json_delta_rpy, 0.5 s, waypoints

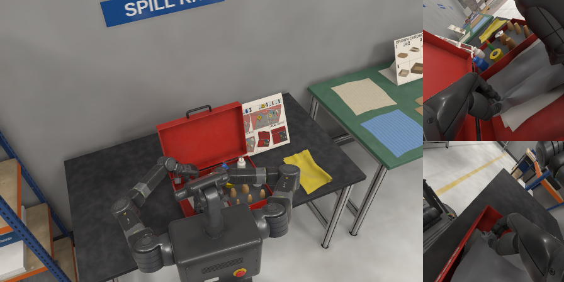R 339 -29 60, 1 -6 -100, -12 99 -6, 2, tips 16 44 123, 23 64 124, 6 58 125, -10 43 56, -22 42 51. L 522 -17 61, 0 -5 -100, -12 99 -5, 2, tips 15 -29 124, 23 -47 124, 3 -46 125, -10 -43 56, -22 -42 51. Base. Camera -583 111 1484, 69 -15 -71, -26 -96 -5

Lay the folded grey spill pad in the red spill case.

{"right": {"position": {"x": -2.2, "y": 15.9, "z": -18.5}, "rotation": {"roll": -0.5, "pitch": -0.1, "yaw": 0.0}, "grip": 0.00, "thumb": {"thumb_x": 0.9, "thumb_y": 13.0, "thumb_z": -5.4}, "index": {"index_x": -0.3, "index_y": -2.3, "index_z": -0.8}, "middle": {"middle_x": -0.4, "middle_y": -7.8, "middle_z": -3.3}, "ring": {"ring_x": -0.4, "ring_y": -0.4, "ring_z": 0.0}, "little": {"little_x": 0.6, "little_y": -0.7, "little_z": 0.3}}, "left": {"position": {"x": -2.9, "y": 18.9, "z": -19.3}, "rotation": {"roll": -0.7, "pitch": -0.1, "yaw": 0.0}, "grip": 0.00, "thumb": {"thumb_x": 2.4, "thumb_y": -17.8, "thumb_z": -5.4}, "index": {"index_x": -1.9, "index_y": 7.4, "index_z": -3.0}, "middle": {"middle_x": 2.8, "middle_y": 6.6, "middle_z": -4.7}, "ring": {"ring_x": -0.2, "ring_y": 0.6, "ring_z": -0.3}, "little": {"little_x": 0.7, "little_y": 0.8, "little_z": 0.7}}, "base": {"forward": 0.0, "left": -0.1, "turn_left": 0.0}}
